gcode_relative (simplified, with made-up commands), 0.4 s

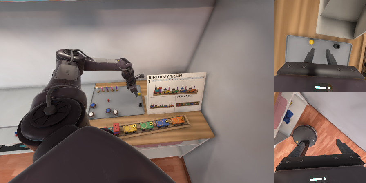R 264 -360 272, 0 0 -100, 0 -100 0, 110. L 518 435 83, 21 -17 -96, -62 -78 0, 40. Base. Head 42 48. Camera 112 54 720, 49 45 -74, 67 -74 0

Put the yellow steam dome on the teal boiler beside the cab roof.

T2 G91 G1 X41.5 Y14.5 Z-31.8 A-1.6 B-1.6 C-0.2 S40.5
